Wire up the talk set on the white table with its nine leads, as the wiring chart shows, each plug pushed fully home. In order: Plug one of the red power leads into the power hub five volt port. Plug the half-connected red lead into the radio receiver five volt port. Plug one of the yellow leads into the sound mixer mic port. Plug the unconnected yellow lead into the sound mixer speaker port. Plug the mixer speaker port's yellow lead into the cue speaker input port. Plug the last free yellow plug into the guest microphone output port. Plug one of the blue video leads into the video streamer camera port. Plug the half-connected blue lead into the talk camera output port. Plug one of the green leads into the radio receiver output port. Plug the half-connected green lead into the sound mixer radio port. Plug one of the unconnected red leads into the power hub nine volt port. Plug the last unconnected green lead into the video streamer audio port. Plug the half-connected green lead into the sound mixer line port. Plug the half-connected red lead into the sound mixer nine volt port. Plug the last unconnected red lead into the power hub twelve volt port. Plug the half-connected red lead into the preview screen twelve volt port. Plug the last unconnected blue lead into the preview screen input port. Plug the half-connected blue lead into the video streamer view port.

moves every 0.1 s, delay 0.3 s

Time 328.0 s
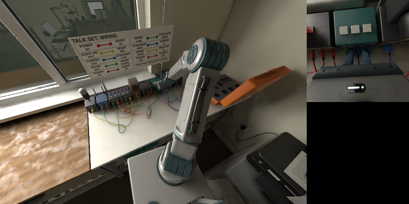C549 R515648419479586546591500541024e541537330

R466492484
R462500487
R467504490
R476502493
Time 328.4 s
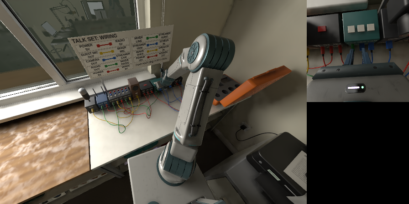C549 R511642414479586546591500541024e538532323

R488500496
hold
hold
hold
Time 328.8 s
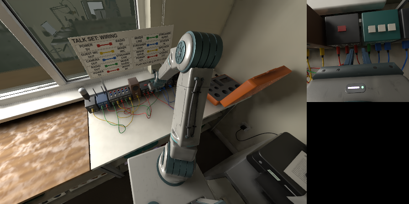C549 R498642409479586546591500541024e529530322

hold
hold
R501501500
hold
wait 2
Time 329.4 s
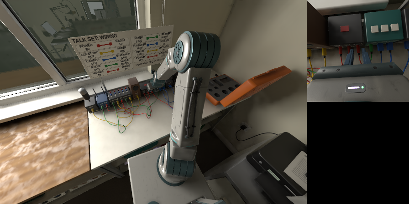C549 R497642409479586546591500541024e528530322

R499506502499499500500
R499513504
R499516505
R498514503
R498508501
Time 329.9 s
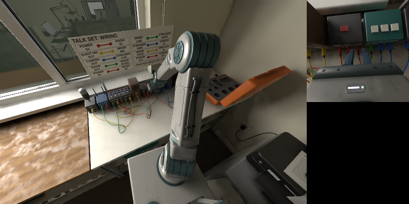C549 R497643409479587546591500542024e528531323

hold
hold
hold
R500500500500500500476
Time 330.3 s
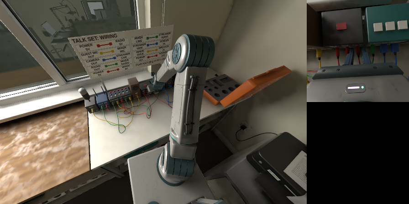C549 R497648411479587545591500542024e528534327

hold
hold
hold
hold
